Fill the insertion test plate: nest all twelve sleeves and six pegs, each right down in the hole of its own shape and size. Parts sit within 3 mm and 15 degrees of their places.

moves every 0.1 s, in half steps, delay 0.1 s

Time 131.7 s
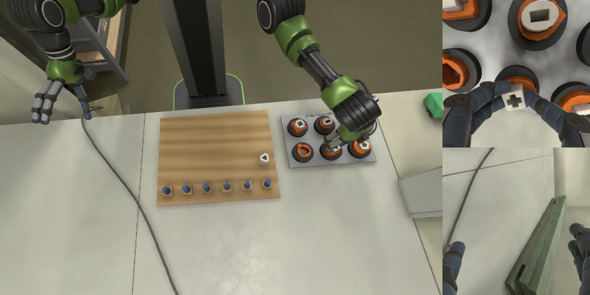C569 R391618326484553416490415448126t500425646i512574647m488574647e412610441 L583667319493600496597508522017t500517645i512485646m488481647e534605396

Lt500502500i500498500m500499500
Lt500503500i500497500m500498500
Lt500504500i500496500m500497500
Lt500507500i500493500m500495499
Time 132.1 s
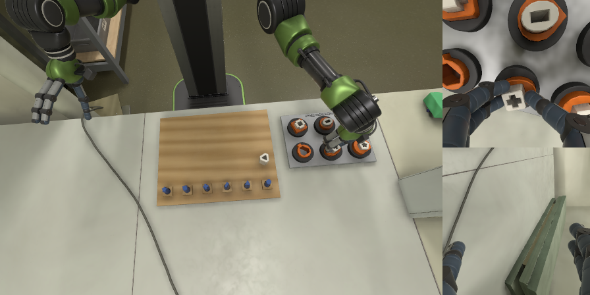C569 R391618326484553416490415448126t500425646i512574647m488574647e412610441 L583667319493600496597508522021t500519645i512483646m488478647e534605396

Lt500508500i500493500
Lt500507501i500495501m500498500
Lt500506501
Lt500501501m500501500
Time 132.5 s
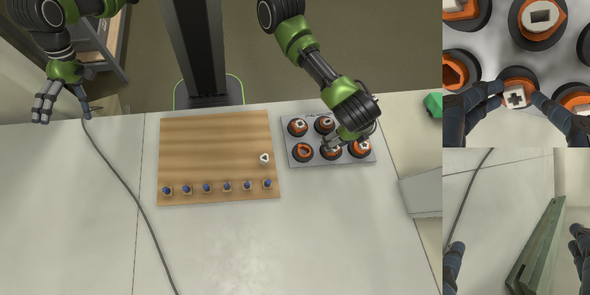C569 R391618326484553416490415448126t500425646i512574647m488574647e412610441 L583667319493600496597508522034t500527645i512476646m488475647e534605396

L498492501t500499500
L498478501t500498500
L479468499500502500500
L446466492501506497500t500499500
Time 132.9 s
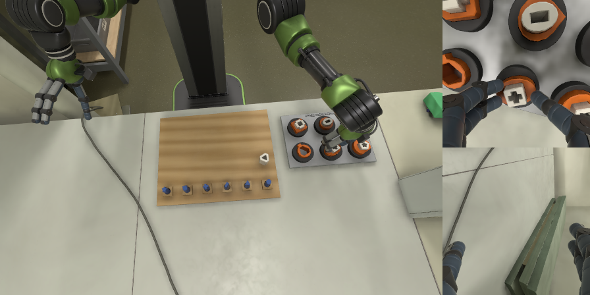C569 R391618326484553416490415448126t500425646i512574647m488574647e412610441 L583665319493600496597508522034t500527646i512476647m488475647e534605396

L408476488501510497500i500499500m500499500
L380486485501512497500
L369492484502512499500
L364496484502512499500
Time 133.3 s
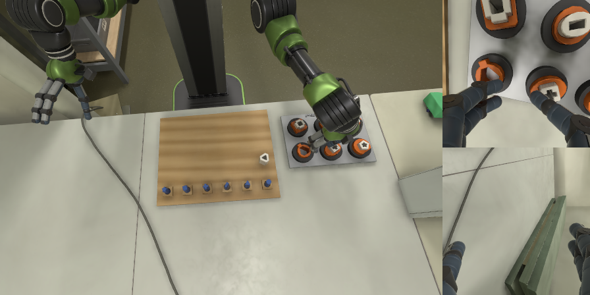C569 R391618326484553416490415448126t500425646i512574647m488574647e412610441 L568662317495600497598506517034t500526646i512475647m488475647e529606398

L364498482502512499500
L364500482502512499500
L368500482502512499500
L375502484502512499500
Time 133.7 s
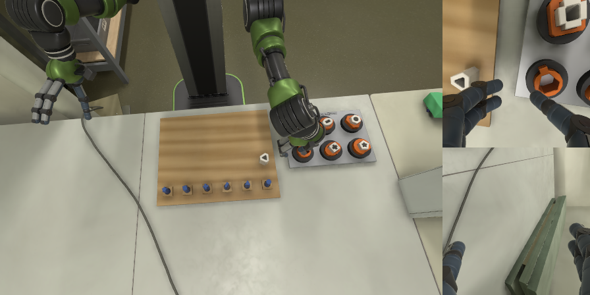C569 R391618326484553416490415448126t500425646i512574647m488574647e412610441 L544662314496600498599504510034t500526646i512475647m488474647e522607399

L397504487502510499500
L423506492502508499500
L454506495
hold
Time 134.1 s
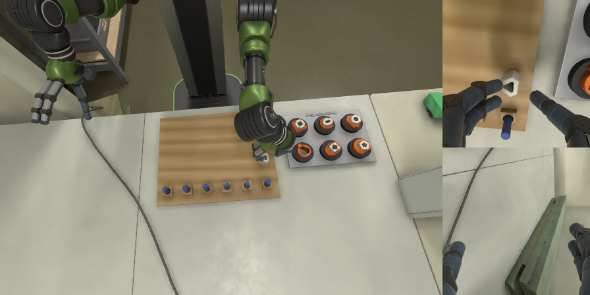C569 R390618326484553416490415448126t500425646i512574647m488574647e412610441 L527662311497600500600503504034t500526646i512475647m488474647e517606397

hold
hold
hold
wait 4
L502506504
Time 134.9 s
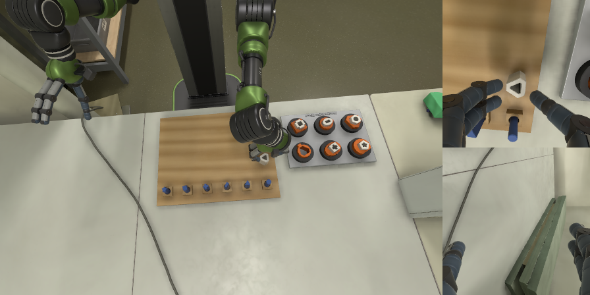C569 R390618326484553416490415448126t500425646i512574647m488574647e412610441 L526663311497600500600503504034t500526646i512475647m488474647e516606396

L502514504
L502522504
L501524502
L501526502
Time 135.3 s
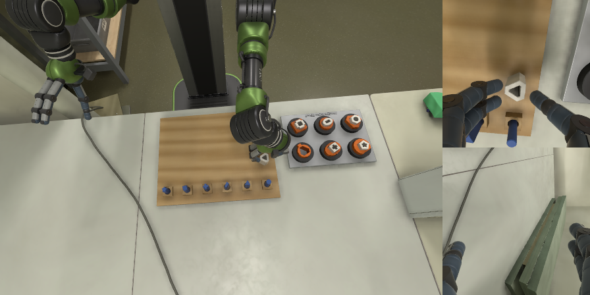C569 R391618326484553416490415448126t500425646i512574647m488574647e412610441 L526666311497600500600503504034t500526646i512475647m488474647e516606397

L500522500
L501516502
hold
hold
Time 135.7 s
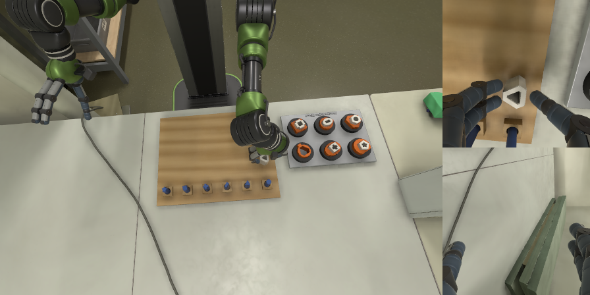C569 R391618326484553416490415448126t500425646i512574647m488574647e412610441 L526669311497600500600503504034t500526646i512475647m488474647e516606396

Lt500495500i500505500m500504500
Li500506500m500505500
Lt500495500m500505500
Lt500495500i500506500m500505500
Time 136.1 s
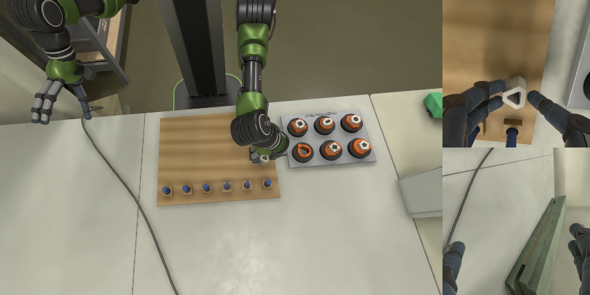C569 R391618326484553416490415448126t500425646i512574647m488574647e412610441 L526669311497600500600503504026t500522646i512479647m488478647e516606396

Lt500495500i500506500m500505500
Lt500499500i500501500m500501500
Lt500494497i500504498m500504498
Lt500489496i500507497m500508497
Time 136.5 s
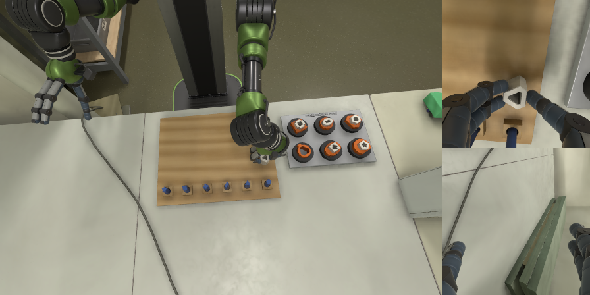C569 R390618326484553416490415448126t500425646i512574647m488574647e412610441 L526669311497600500600503504023t500520646i512482647m488479647e516606396

L499496503t500486494i500510496m500511496
L501488502500502500500t500488495
L501478502500506500500t500488496i500510497m500511497
L505466502500516500500t500489496
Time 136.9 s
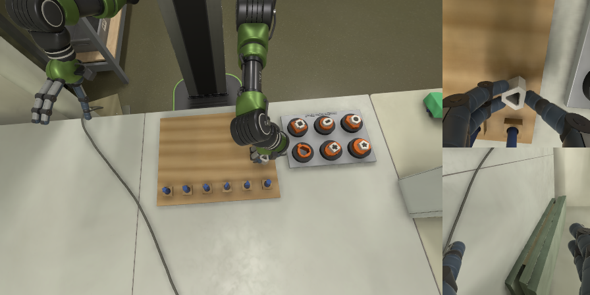C569 R391618326484553416490415448126t500425646i512574647m488574647e412610441 L526669311497600500600503503018t500517644i512483646m488481646e516606397

L510460502500526500500
L522458505500536500500
L534460506500542500500
L546466509500544500500
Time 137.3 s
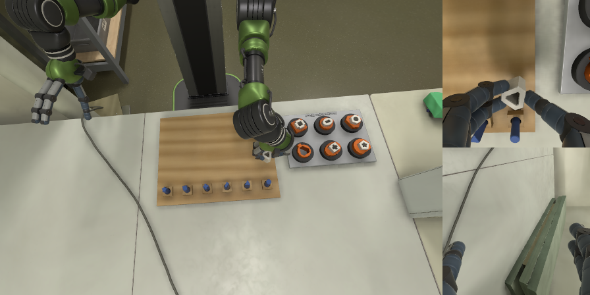C569 R390618326484553416490415448126t500425646i512574647m488574647e412610441 L528662311497600501599504487017t500517644i512483647m488482646e517607399

L552474511500544500500
L556482511499544498500
L556490511499544498500
L558494510497546499500
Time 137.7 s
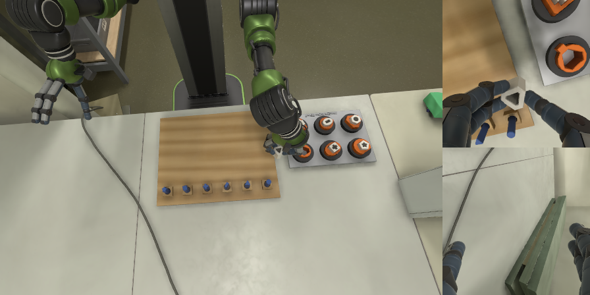C569 R391618326484553416490415448126t500425646i512574647m488574647e412610441 L537658313497600502592503462017t500517644i512484646m488482646e519609404

L559496512498546501500
L559498512498546501500
L559498512500544500500
L556500511500544500500
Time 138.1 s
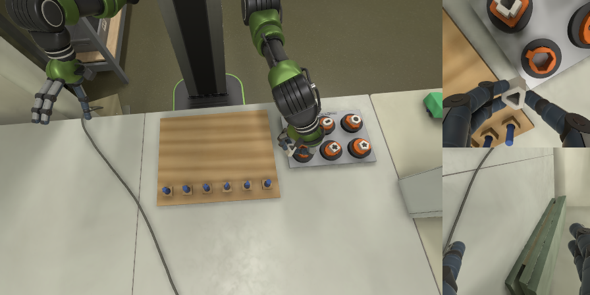C569 R391618326484553416490415448126t500425646i512574647m488574647e412610441 L547658315497600502579504438018t500517644i512483647m488482647e522610409

L553500510500542500500
L546502509500536500500
L539504508499530498500
L529506506497522499500
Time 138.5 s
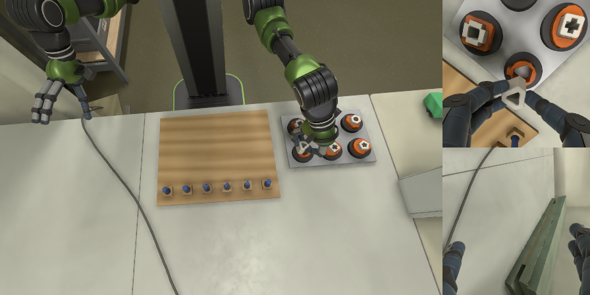C569 R391618326484553416490415448126t500425646i512574647m488574647e412610441 L556658316498600503562504421018t500517644i512483647m488482647e524610411

L518510505498514501500
L509508505500508500500
hold
hold
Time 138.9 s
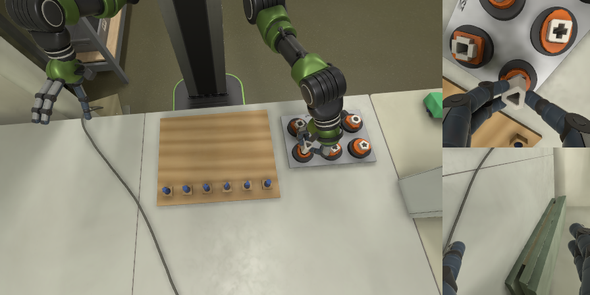C569 R391618326484553416490415448126t500425646i512574647m488574647e412610441 L559660317498600503555504416018t500517644i512483647m488482647e524610412

hold
L500502500504498503500
L501506497507498506500
L503508496
L501508497
